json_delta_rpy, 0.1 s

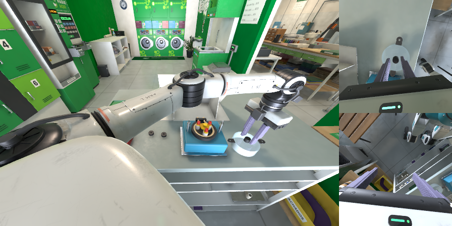R 397 -333 1138, 0 0 -100, 0 100 0, 128. L 604 68 925, 0 0 -100, -42 -91 0, 38. Base. Head 48 39. Camera 128 64 1324, 52 58 -63, 74 -67 0

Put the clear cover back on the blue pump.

{"left": {"position": {"x": 0.3, "y": 0.0, "z": -1.6}, "grip": 0.11}}
